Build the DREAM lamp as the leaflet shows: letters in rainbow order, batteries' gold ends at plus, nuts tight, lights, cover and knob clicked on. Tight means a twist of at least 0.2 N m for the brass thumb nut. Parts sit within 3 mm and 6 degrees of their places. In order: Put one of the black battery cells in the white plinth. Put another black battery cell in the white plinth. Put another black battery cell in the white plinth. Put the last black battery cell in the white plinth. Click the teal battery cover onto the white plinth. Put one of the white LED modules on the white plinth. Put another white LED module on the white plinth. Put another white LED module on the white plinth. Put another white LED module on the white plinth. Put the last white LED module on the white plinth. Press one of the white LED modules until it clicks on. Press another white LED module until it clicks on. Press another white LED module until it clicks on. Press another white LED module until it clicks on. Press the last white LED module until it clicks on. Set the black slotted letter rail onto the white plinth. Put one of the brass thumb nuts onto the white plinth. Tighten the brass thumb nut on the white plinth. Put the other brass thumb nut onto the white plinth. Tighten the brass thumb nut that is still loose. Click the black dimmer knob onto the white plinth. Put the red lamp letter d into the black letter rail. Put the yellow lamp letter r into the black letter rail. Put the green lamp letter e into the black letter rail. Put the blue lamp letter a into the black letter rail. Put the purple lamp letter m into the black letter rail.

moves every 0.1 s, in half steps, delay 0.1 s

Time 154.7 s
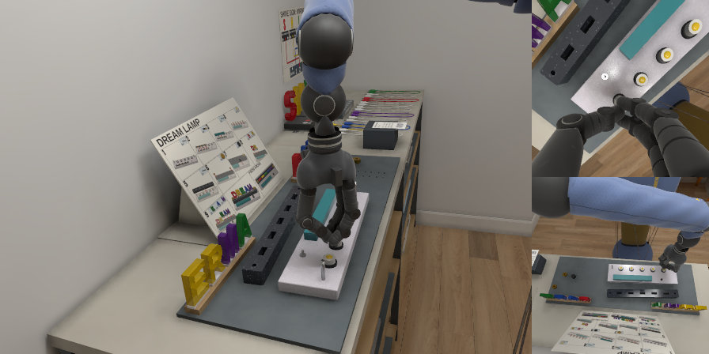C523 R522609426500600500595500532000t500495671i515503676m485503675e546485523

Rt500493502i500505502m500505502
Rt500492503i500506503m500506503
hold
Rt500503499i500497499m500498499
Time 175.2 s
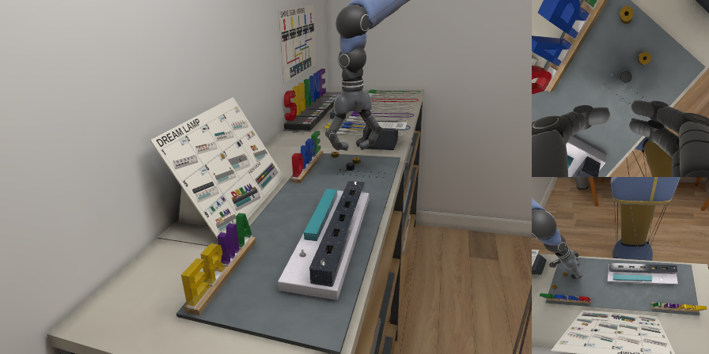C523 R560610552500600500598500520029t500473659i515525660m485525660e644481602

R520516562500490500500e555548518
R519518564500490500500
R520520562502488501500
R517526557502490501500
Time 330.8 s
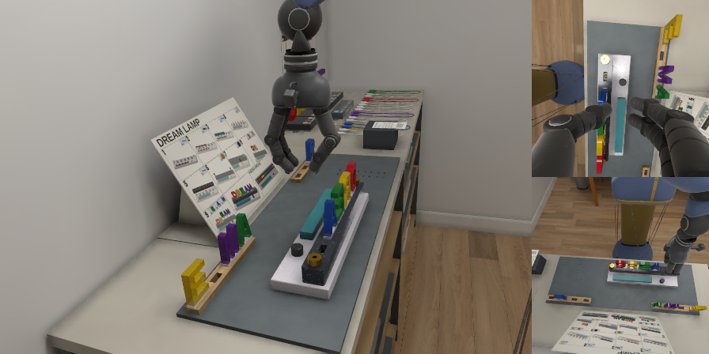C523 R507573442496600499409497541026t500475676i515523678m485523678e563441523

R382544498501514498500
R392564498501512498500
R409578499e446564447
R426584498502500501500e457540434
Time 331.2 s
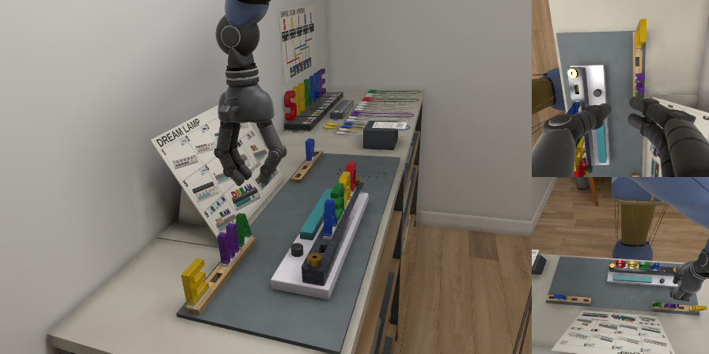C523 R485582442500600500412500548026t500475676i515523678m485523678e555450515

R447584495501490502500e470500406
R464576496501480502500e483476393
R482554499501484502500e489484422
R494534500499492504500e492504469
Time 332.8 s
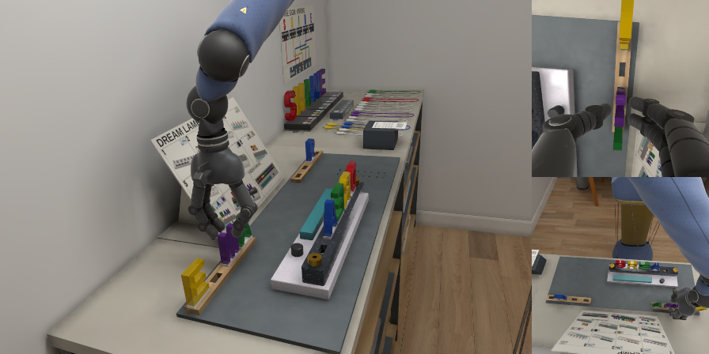C523 R471610442500600500408500539026t500475676i515523678m485523678e545456491

R501528498
R503514497
hold
hold
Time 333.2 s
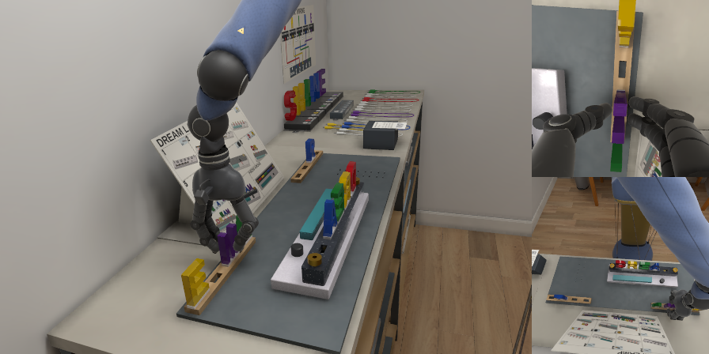C523 R471617442501600500408500539026t500475676i515523678m485523678e543461491

Rt500504500i500496500m500496500
Rt500510500i500495500m500490500
Rt500504500i500495500m500495500
Rt500505500i500495500m500495500
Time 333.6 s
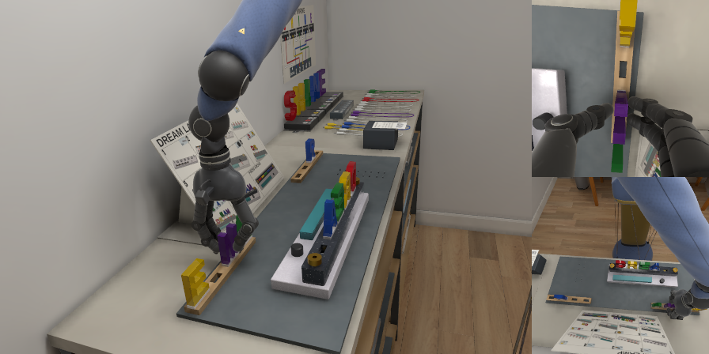C523 R471617442500600500408500539016t500481677i515520678m485518678e543461491

Rt500499500i500495500m500500499
Rt500504499i500498499m500497499
Rt500511496i500493497m500492497
Rt500518492i500489495m500486495
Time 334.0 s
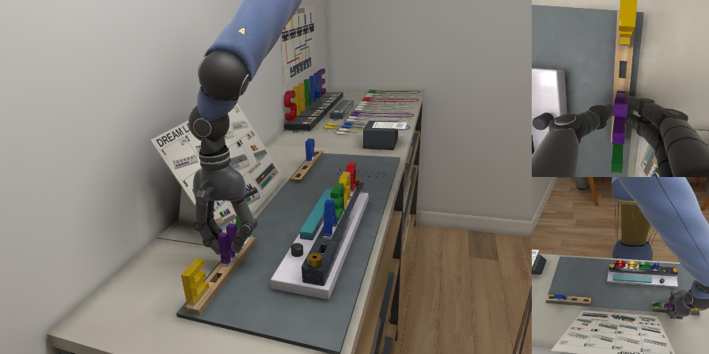C523 R471617442500600500408500539014t500481677i515517678m485517678e543461491

Rt500519491i500487494m500486494
Rt500518492i500486495m500485495
hold
hold
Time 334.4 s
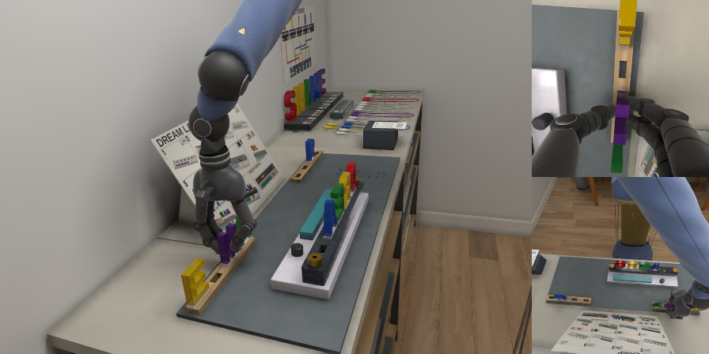C523 R471617442500600500408500539010t500484676i515517678m485516678e543461491

R501482498i500486494m500485494
R502466499500504500500
R509448496500518500500
R521440493500536500500
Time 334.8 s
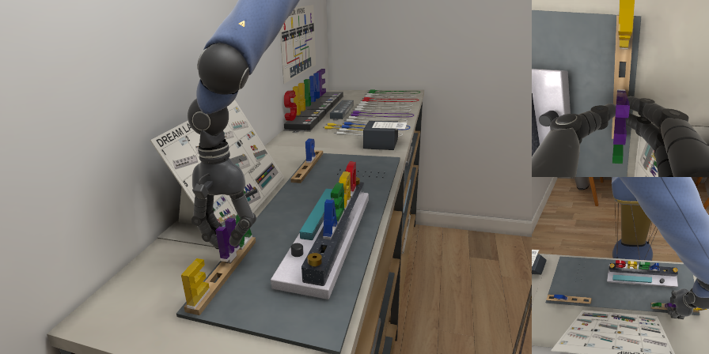C523 R471611441500600500410500544010t500483676i515516678m485516678e545457492

R532442490502556501500
R539452486502572501500
R542464485501580498500
R544472483501580498500
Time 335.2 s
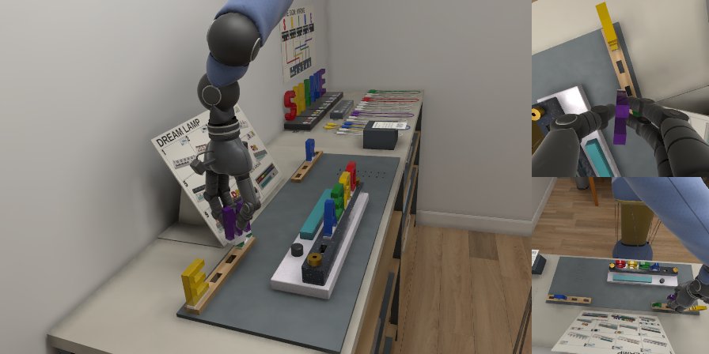C523 R479601439500600500442500581010t500483676i515516678m485516678e548454501

R544476485501580498500
R544478483501582498500
R542482483501582498500
R542486483500580500500e501520527
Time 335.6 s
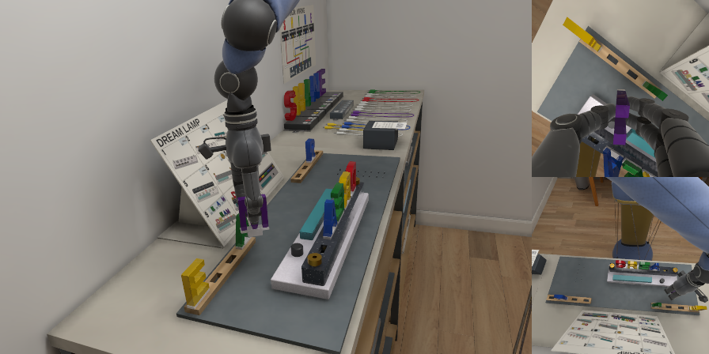C523 R488597436500600500498500600010t500484676i515516678m485516678e549457510

R544488483502580501500
R544488483502582499500
R542490483501582498500
R544492483501580498500
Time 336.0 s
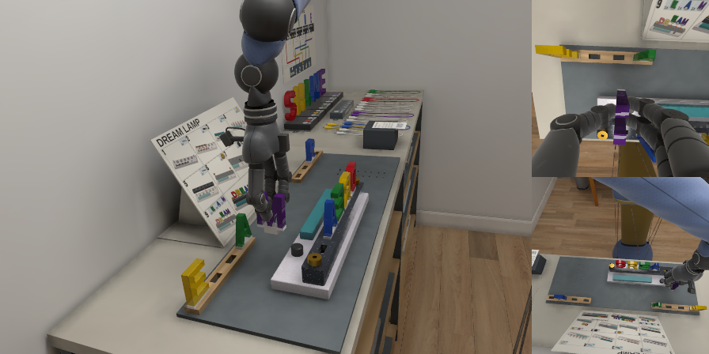C523 R497595433500600500555500584010t500484676i515516678m485516678e550461515

R544492485500580500500e498524520
R544494483500580500500e498524520
R544496483501582498500e496528515
R542498483501582498500e496530515
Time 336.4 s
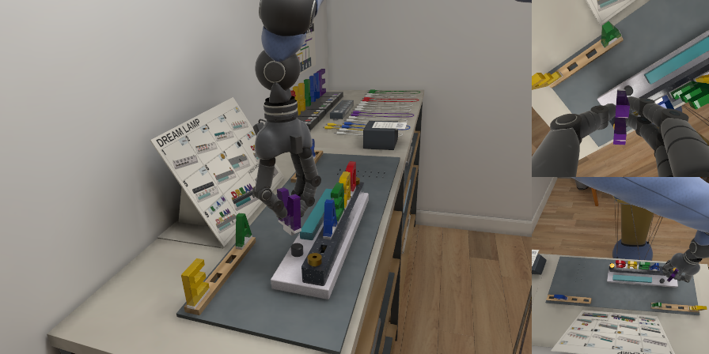C523 R506594430500600500592500538010t500484676i515516678m485516678e550465520

R542502483501580498500e496530515
R544504485501580498500e495532511
R539506486500574500500e494532507
R535512485500564500500e493532504
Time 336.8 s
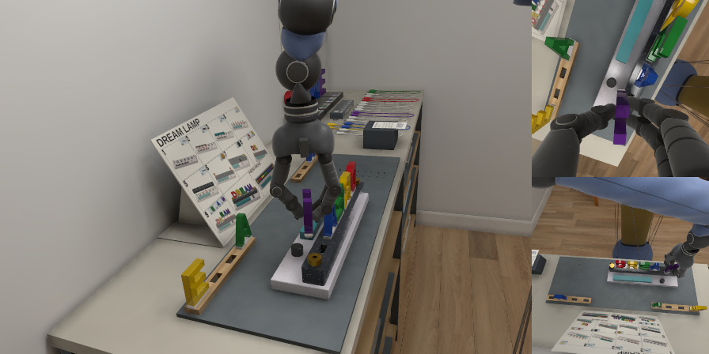C523 R515595428500600499598500482010t500484676i515516678m485516678e549471523

R524514488501544498500
R512514493501522498500
R505510495501508498500
R503506497
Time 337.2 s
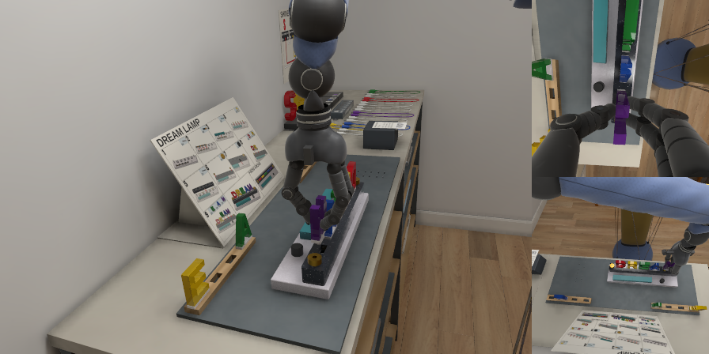C523 R518599426500600500592499461010t500484676i515516678m485516678e548475523

hold
hold
hold
R501498498
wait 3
R504504499
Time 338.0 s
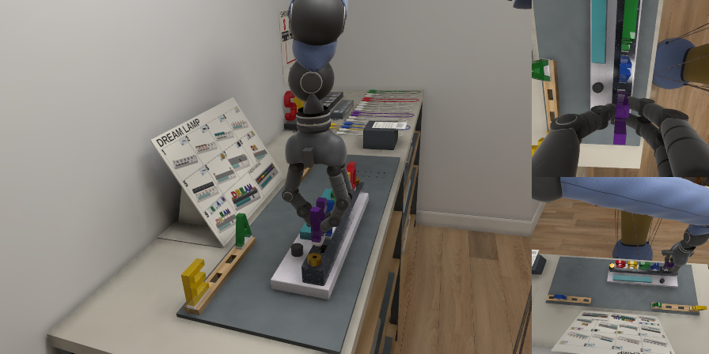C523 R518599426501600500592499461010t500484676i515516678m485516678e548476523

R506510500
R506514500498498499500
R504514499
R502514499
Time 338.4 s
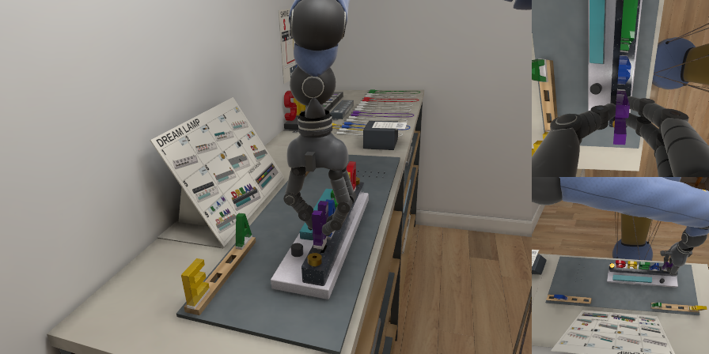C523 R519602427501600499592499462010t500484676i515516678m485516678e547478524

R501512498
R501514496
R501516498
hold
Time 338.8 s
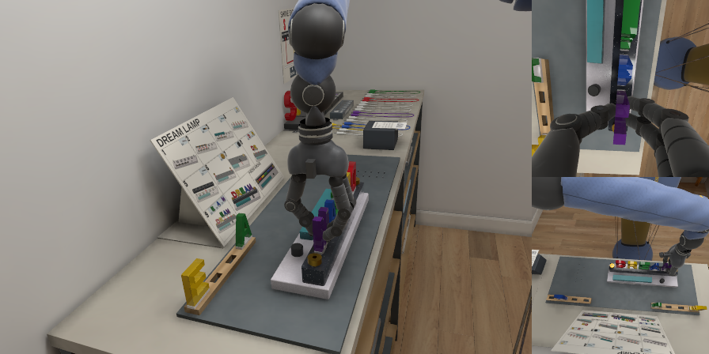C523 R519605427501600499593499462010t500483676i515516678m485516678e547480524

hold
R503498497
hold
hold
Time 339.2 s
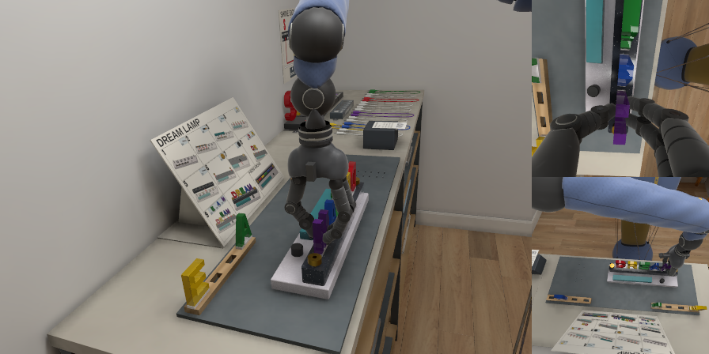C523 R519606427501600499592499462010t500483676i515516678m485516678e547481524

hold
Rt500509497i500493498m500492497
Rt500499500i500499500m500499500
Rt500499500i500501500m500501500
Rt500498500i500503500m500503500
Rt500497500i500504500m500504500
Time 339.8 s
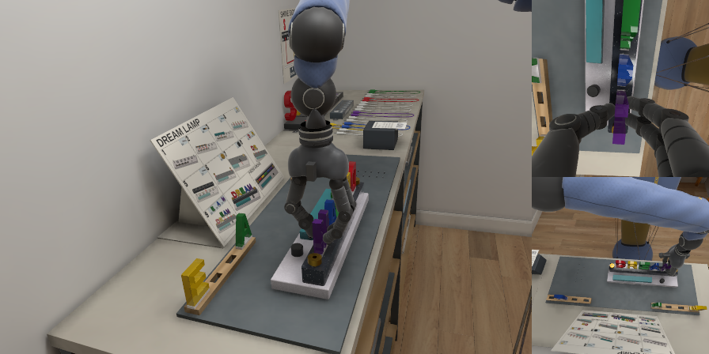C523 R519606427501600499592499462013t500481676i515517678m485516678e547481524

Rm500504500
hold
Rt500498500i500501500m500502500
Rt500498500i500501500
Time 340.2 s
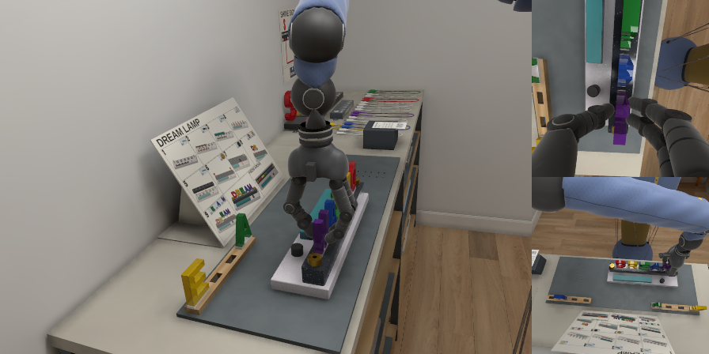C523 R519606427501600499592499462022t500477676i515521678m485521678e547481524

Rm500501500
Ri500501500
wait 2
R501484498t500492500i500508500m500508500
R501466498t500483500i500516500m500517500
R507442498t500483500i500517500m500517500
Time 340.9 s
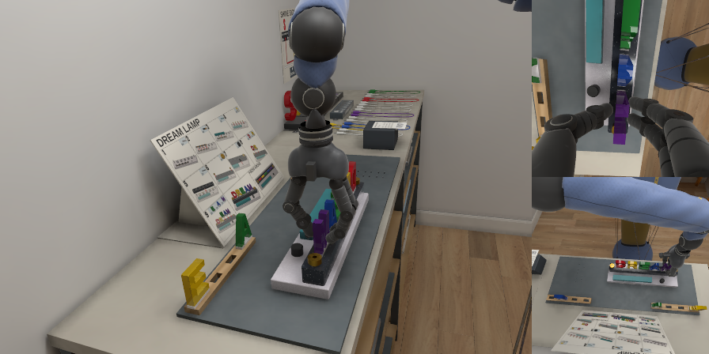C523 R519604427501600499592499462031t500472677i515526678m485526678e547479524

R516422496e518450509
R529416494e522444510
R542420491e523444508
R550434491e527424499
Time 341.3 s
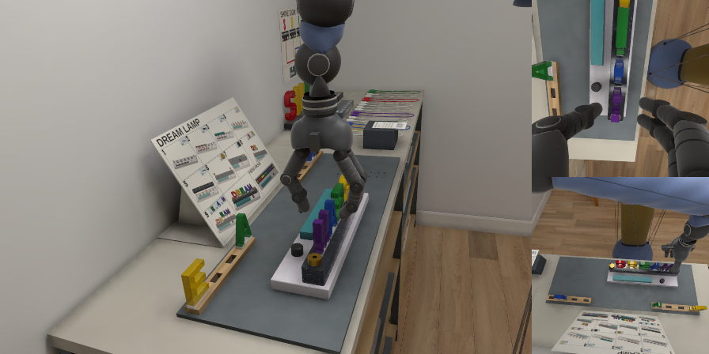C523 R522590427500600498592499462059t500458677i515540678m485540678e551470525

R552448492e527424493
R542466491e519456499
R529482494e509486505
R514494496
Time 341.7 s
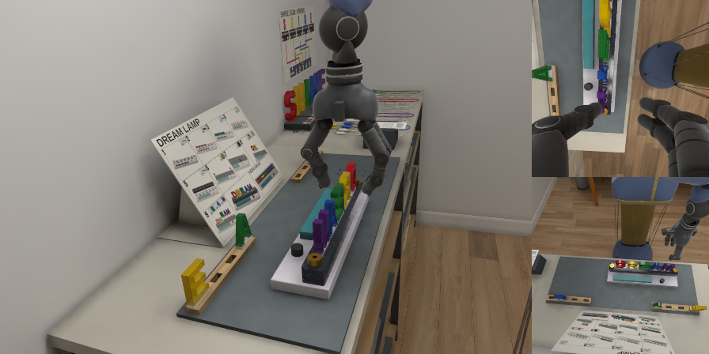C523 R533579425500600499592499462060t500458677i515541678m485540678e556456525

hold
hold
hold
hold
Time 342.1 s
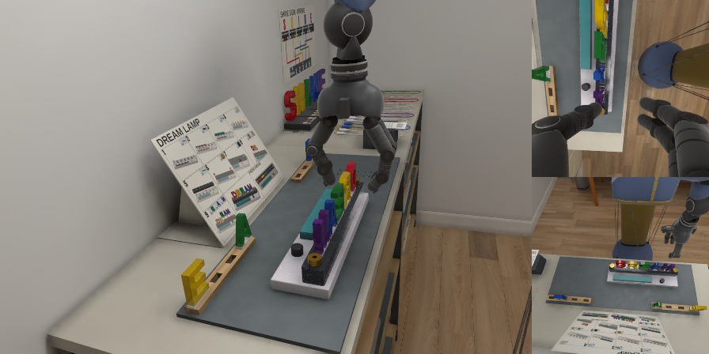C523 R534579425501600499592499462060t500458677i515541678m485540678e556456525

hold
hold
hold
hold
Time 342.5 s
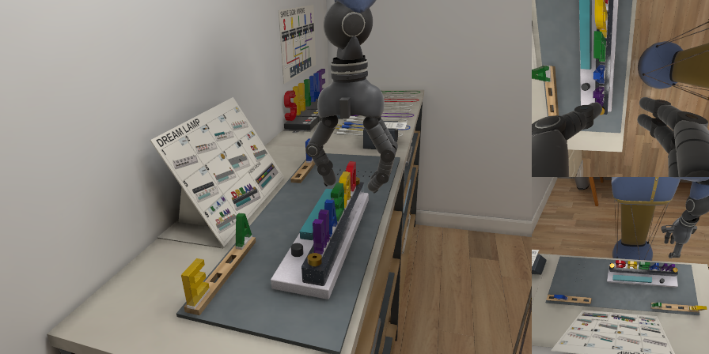C523 R534579425501600499592499462060t500458677i515541678m485540678e556456525

hold
hold
hold
hold
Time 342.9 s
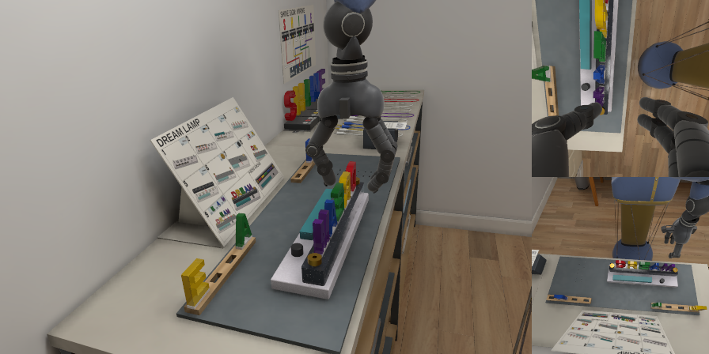C523 R534579425501600499592499462060t500458677i515541678m485540678e556456525

done
